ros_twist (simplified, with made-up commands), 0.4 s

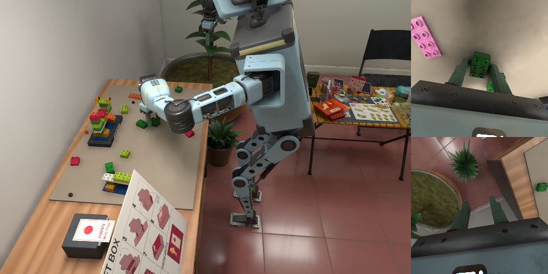R 338 -297 202, 0 0 -100, 19 98 0, 39. L 509 215 28, 0 -1 -100, 44 90 0, 47. Base. Camera 77 1271 963, 13 -72 -68, -98 -18 1

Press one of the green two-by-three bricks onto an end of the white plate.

right_twist: {linear: {x: 0.000, y: 0.000, z: 0.000}, angular: {x: 0.00, y: 0.00, z: 0.00}}
right_gripper: {position: 0.039}
left_twist: {linear: {x: 0.000, y: 0.000, z: -0.002}, angular: {x: 0.00, y: 0.00, z: 0.00}}
left_gripper: {position: 0.020}
cmd_vel: {linear: {x: 0.000, y: 0.000}, angular: {z: 0.000}}
